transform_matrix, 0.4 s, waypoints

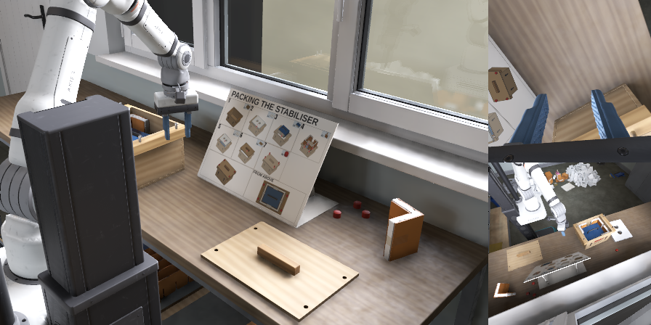R 247 -481 213, 7 -3 -100, 43 90 0, 46. Base. Camera -802 320 758, 63 -64 -44, -71 -70 1
matrix: -0.898 0.433 0.073 0.247 0.432 0.901 -0.034 -0.481 -0.080 0.000 -0.997 0.213; gripper: 0.046
base: 0.000 0.000 0.000

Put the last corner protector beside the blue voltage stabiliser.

matrix: -0.684 0.724 0.091 0.102 0.718 0.690 -0.096 -0.525 -0.133 -0.001 -0.991 0.217
